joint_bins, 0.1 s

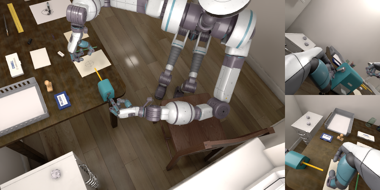R joints -8 68 68 119 83 -98 61, 474 -596 161, -10 48 -87, 64 -64 -43, 19, tips 24 30 133, 25 86 135, 9 54 93. L joints 79 10 -64 92 81 -21 42, 636 -380 48, -43 -89 -17, -89 45 -10, 0, tips 29 -55 100, 26 -61 154, 8 -54 93. Torso joints 271. Camera 1122 -162 1147, -47 -5 -88, -29 95 10

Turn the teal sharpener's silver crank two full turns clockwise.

128 128 128 128 128 128 128 41 128 128 128 128 128 128 128 128 128 129 125 129 124 132 127 124 0 128 128 128 128 128 128 128 128 128 128
